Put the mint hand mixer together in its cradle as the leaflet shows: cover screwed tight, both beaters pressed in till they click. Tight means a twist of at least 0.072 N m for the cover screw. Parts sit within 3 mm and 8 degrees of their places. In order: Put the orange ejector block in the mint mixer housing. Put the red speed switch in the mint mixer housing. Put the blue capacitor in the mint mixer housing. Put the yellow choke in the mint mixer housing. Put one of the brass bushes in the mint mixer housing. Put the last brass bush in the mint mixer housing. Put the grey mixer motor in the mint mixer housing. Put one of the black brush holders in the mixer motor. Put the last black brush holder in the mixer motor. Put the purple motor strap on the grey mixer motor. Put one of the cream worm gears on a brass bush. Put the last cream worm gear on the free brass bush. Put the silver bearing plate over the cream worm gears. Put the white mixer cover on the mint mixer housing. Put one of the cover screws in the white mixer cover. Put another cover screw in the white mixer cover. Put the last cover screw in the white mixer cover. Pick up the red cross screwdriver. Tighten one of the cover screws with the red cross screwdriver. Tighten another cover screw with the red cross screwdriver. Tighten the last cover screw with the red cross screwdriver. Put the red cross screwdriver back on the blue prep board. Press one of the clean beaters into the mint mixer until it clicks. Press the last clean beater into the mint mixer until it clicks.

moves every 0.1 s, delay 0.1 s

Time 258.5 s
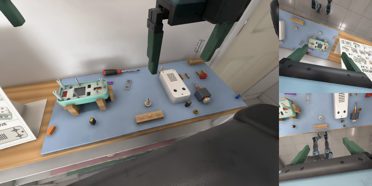C552 R519534298500600500594500534110e584516320 L442515291500600500406500466110e391497247 E481552

hold
R504500501e506497497 L498504499500495500500
R511500503e516495493 L496511498500487500460
R518500506e526496490 L492521497500476500460
R522500508e529497488 L489530496500465500460
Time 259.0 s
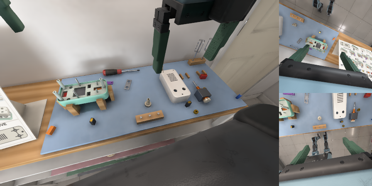C552 R524534299500600500594500534110e591515317 L440519291500600500414500448089e388499245 E481552

R520500507e526497488 L487535496500459500460
R515500505e519497490 L486538495500457500460
R509500503e510498494 L485539495500456499468
L485539495500455499500
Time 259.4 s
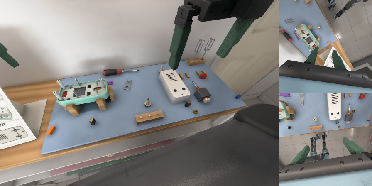C552 R530534302500600500594500534110e599514313 L434536289500600501462501407031e380503238 E481552

L485540495499455500500
L485540495499455500500e487512486
L486540494500455500500e488511485
L486541494500455500500e488512486
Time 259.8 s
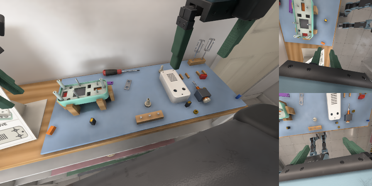C552 R531534302500600500594500534110e599514313 L428553287500600500529500404028e374508231 E481552

L485542495500455500500e489514488
R500500500 L485543495500455500500e490516490
L486545495500456501500e491516492
L486547495500456501500e491516492
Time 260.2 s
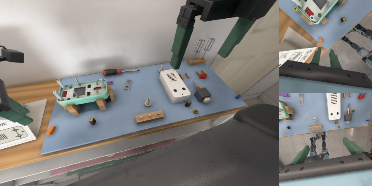C552 R531534301500600500594500534110e599514313 L421573285500600500583500444028e370515227 E481552

L488547495500461500500e492518494
L490542496500469500500e494517497
L494534497500481500500e496513499
L498523499500492500500
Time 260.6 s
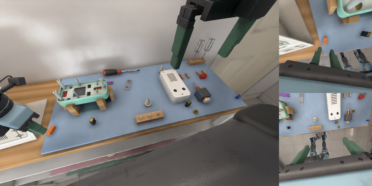C552 R531534301500600500594500534110e599514313 L417591283500600500599500487028e367522226 E481552

L500513500
L500505500
hold
hold
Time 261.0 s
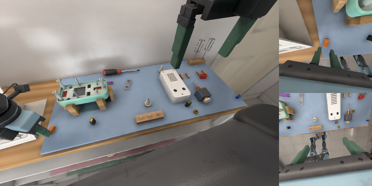C552 R531534301500600500594500534110e599514313 L417594283500600500599500488028e367523226 E481552

L499505502
L499511504501500501500
L499514504
L499512502
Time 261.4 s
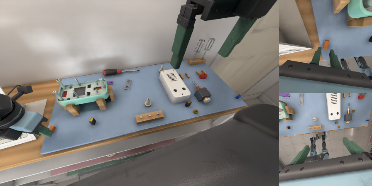C552 R531534301500600500594500534110e599514313 L416598284499600501599501488028e367525228 E481552

hold
L500502500
hold
L500500500500500500482
hold
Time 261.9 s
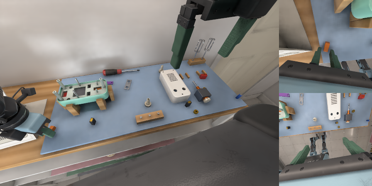C552 R531534301500600500594500534110e599514313 L416600284499600501599501488028e367525228 E481552

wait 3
L500500500500500500496
hold
hold
L500494500
L501487500
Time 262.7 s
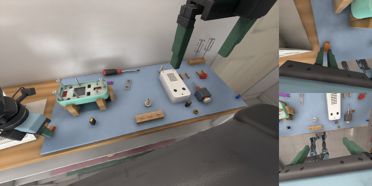C552 R531534301500600500594500534110e599514313 L416599284499600501599501488013e367525228 E481552

L502475502500501500500
L504465505499504500500e504482500
L509455511499509500500e509476507
L515449517500514500500e513476514
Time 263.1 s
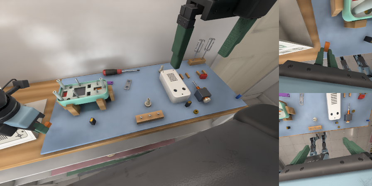C552 R531534302500600500594500534110e599514313 L418587286499600500599501484013e369518228 E481552

L522450524500521500500e518477523
L527454530500526500500e524477531
L532461536500531500500e530480538
L536468539500534500500
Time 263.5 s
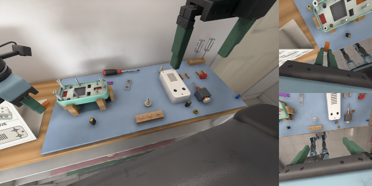C552 R531534302500600500594500534110e599514313 L428566297499600500588501452013e379509241 E481552

L538477541500536500500
L538484542500536499500
L535495538500534499500
L530504532501529500500
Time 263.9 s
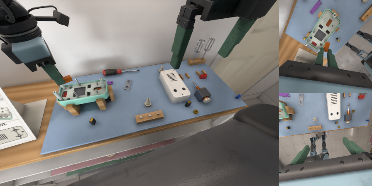C552 R531534301500600500594500534110e599514313 L444557314500600499551499414013e395508259 E481552

L522514523501521500500
L514520515501513500500e512509513
L505520507501506500500e504507506
L501516502e499506502
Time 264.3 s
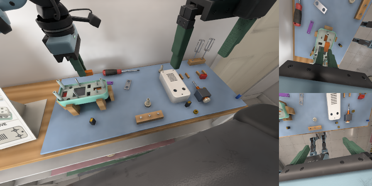C552 R531534302500600500594500534110e599514313 L453563323500600500525500403013e401512266 E481552

L500510500
hold
hold
hold
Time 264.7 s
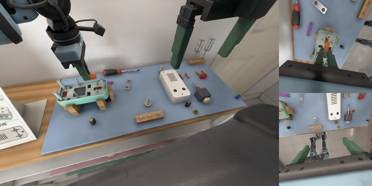C552 R531534302500600500594500534110e599514313 L453566324500600500525500403013e401513266 E481552

L500504499500501500500
L501510499
L501515499
L501517499
L500518500
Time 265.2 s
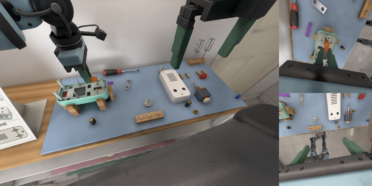C552 R531534302500600500594500534110e599514313 L453571323500600500524500403013e400516267 E481552

L499518500
L500516500
L500512500
L500506500
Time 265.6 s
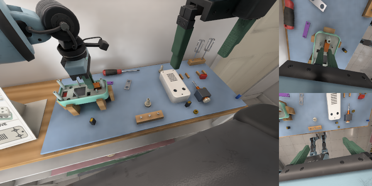C552 R531534302500600500594500534110e599514313 L453578323500600500524500403013e400519268 E481552

hold
hold
L500501500
L501502500
L501504500
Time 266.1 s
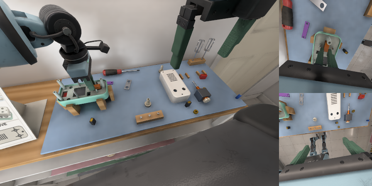C552 R531534302500600500594500534110e599514313 L453580323500600500524500403013e400520268 E481552

L500505500
L500505500
L500505500
L500505500
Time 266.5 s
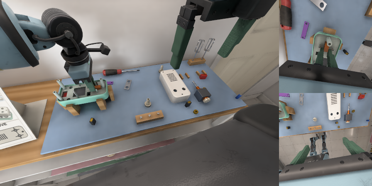C552 R531534302500600500594500534110e599514313 L453581323500600500524500403013e400521268 E481552

hold
hold
L500502500500500500515
L500502500500500500506
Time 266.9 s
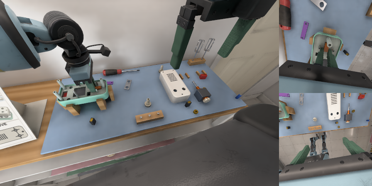C552 R531534302500600500594500534110e599514313 L453582324500600500524500403014e400521268 E481552

hold
hold
L500500500
L500496500
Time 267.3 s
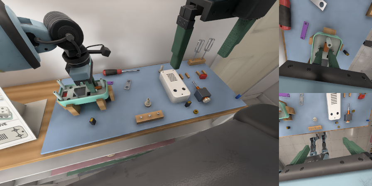C552 R531534302500600500594500534110e599514313 L453582323500600500524500403019e400521268 E481552

L500490500
L500483500
L501481498e503488498
L503483491
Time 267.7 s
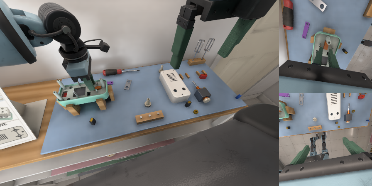C552 R531534301500600500594500534110e599514313 L454576323500600500524500403019e400517267 E481552

L506487483
L509491477
L510494475
L508497480
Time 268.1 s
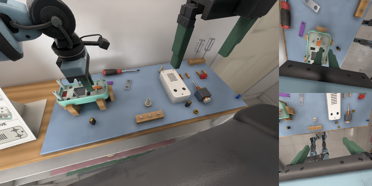C552 R531534301500600500594500534110e599514313 L457572314500600501524501403019e398514264 E481552

L506498487
L503499493
hold
hold
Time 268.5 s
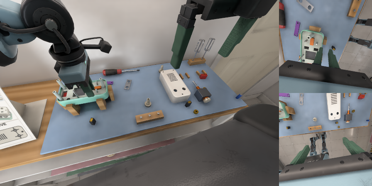C552 R531534301500600500594500534110e599514313 L459571310500600501524501403019e397513263 E481552

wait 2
B500497500
B500494499
B499490498
B499487498
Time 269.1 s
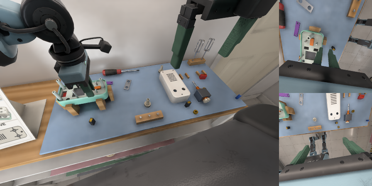C552 R531534301500600500594500534110e600514313 L459571310500600500524500403019e398513264 E481552

B499484498
B499482498
B499479497
B499476497
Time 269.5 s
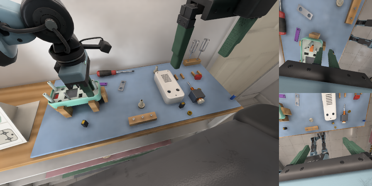C552 R531534301500600500594500534110e601514314 L459571310500600500524500403019e399513264 E481552

B499473496
B498471496
B498469496
B498468496
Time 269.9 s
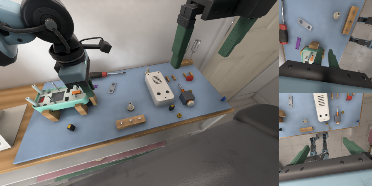C552 R531534301500600500594500534110e601514314 L459571310500600500524500403019e399513264 E481552

B498466495
B498464495
B498463495
B498462495
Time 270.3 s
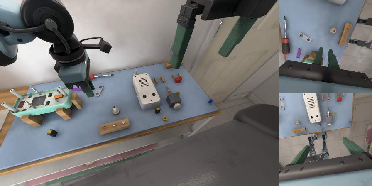C552 R531534301500600500594500534110e602514314 L459571310500600500524500403019e399513264 E481552

B498461495
B498461494
B497461494
B497461495
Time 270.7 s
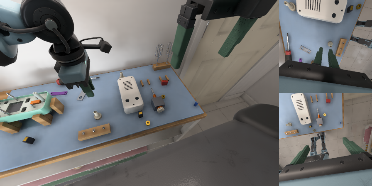C552 R531534301500600500594500534110e602514314 L459571310500600500524500403019e399513264 E481552

B498461495
B498462495
B498463495
B498464495
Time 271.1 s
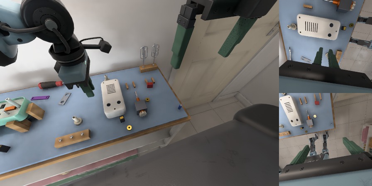C552 R531534301500600500594500534110e601514314 L458571310500600500524500403019e399513264 E481552

B498465495
B498467495
B498469496
B498471496
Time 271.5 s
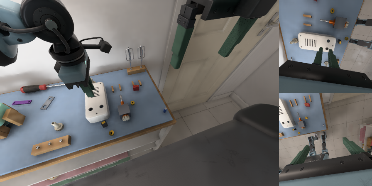C552 R531534301500600500594500534110e601514314 L458571310500600500524500403019e398513264 E481552

B498473496
B499475497
B499478497
B499481497
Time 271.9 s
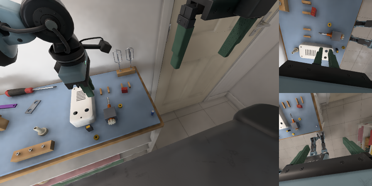C552 R531534301500600500594500534110e600514314 L458571310500600500524501403019e398513264 E481552

B499484498
B499487499
B500490499
B500493499
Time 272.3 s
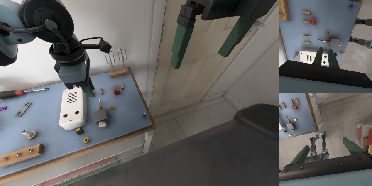C552 R531534301500600500594500534110e600514313 L458571310500600500524501403019e397513264 E481552

hold
hold
hold
hold
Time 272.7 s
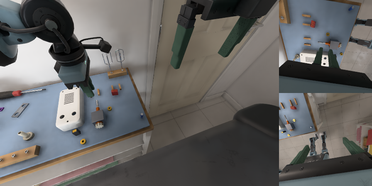C552 R531534301500600500594500534110e599514313 L459571310500600500524501403019e397513264 E481552

hold
hold
E508499
E532497
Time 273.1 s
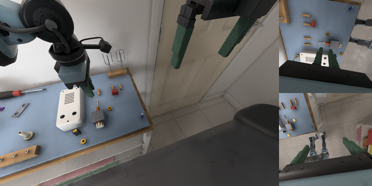C552 R531534301500600500594500533110e599514313 L459571310500600500524500403019e397513264 E481552

E565494
E597492
E618490
E623490
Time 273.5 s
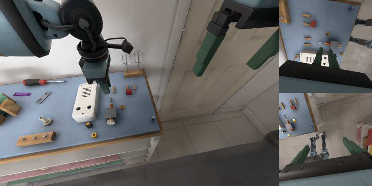C551 R548534290500600500600500506110e617514282 L482572319500600500496500400019e409513291 E497550

E610491
E580493
hold
hold
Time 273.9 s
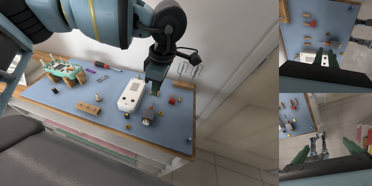C549 R568535263500600500593500462110e627515226 L520572318500600501453500412019e443514324 E523548

hold
hold
hold
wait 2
R510500501e503500491 L507503502500501500511
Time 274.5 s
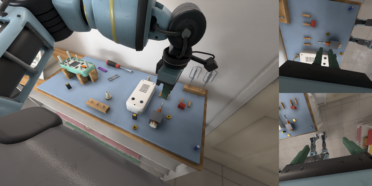C548 R569535260500600500591500458110e626515221 L523572317500600501450500414019e447514326 E525548

R521500503e505499482 L516508505
R537500504e507499471 L528514509500503500500
R550501506e508501465 L537519512500504500500
R557501507e508507470 L539524513500504500500
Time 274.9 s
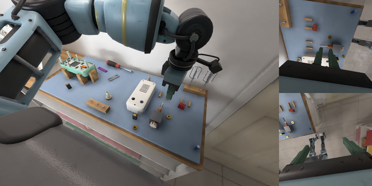C548 R581535262500600500591500458110e629515210 L532576320500600500447500415020e457518325 E525548

R558500507e505506477 L537525512500504500500
R551500507e503503482 L529525509
R542500505e501499486 L519524506501502499500
R529500503e500498492 L509519503
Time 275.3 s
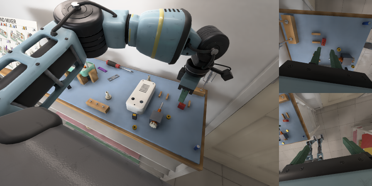C548 R604535265499600500591501458110e631517201 L546587324499600499443499418030e470526323 E525548

R518500503e499497496 L502515502
R509500502 L500508500500500500500
R503500501500500500500
hold
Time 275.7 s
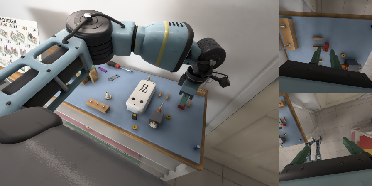C548 R611535266500600501591500458110e631516200 L547592325500600500442500418030e471528323 E525548

hold
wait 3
R499500500
hold
hold
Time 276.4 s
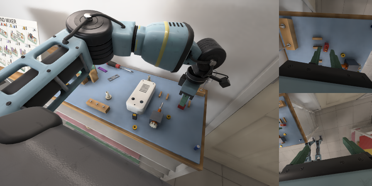C548 R610535266500600500591500459110e631516200 L547592325500600500442500418030e471528323 E525548

hold
L500506499500500499500
L500512499
L499515499
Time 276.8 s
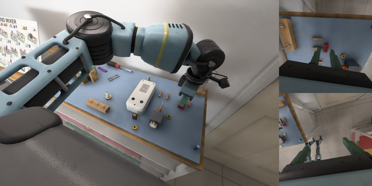C548 R610535266500600500591500459110e631516200 L547595324501600500442500418030e471529324 E525548

L500512500
L500507500
hold
hold
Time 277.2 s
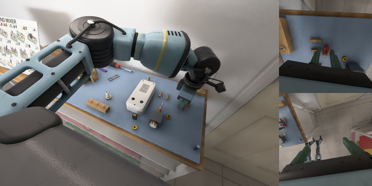C548 R610535266500600500591500459110e631516200 L547598324501600500442500418030e471531324 E525548

L500500500500501500481
hold
hold
hold
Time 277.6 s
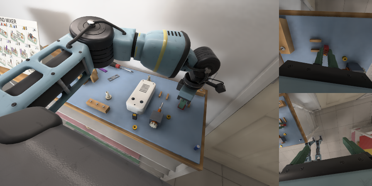C548 R610535266500600500591500459110e631516200 L547598324501600500442500419015e471531324 E525548

hold
L500500500500500500495
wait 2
L500493500
L499486501500499500500
L493479503500497500500
L484475507500495500500
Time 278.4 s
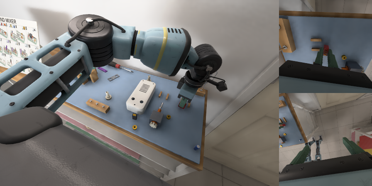C548 R610535266500600500591500459110e631516200 L547594324501600500443500418015e469528324 E525548

L470472514500490500500
L456472520500485500500
L446474523499482500500e447481508
L442477524499481501500
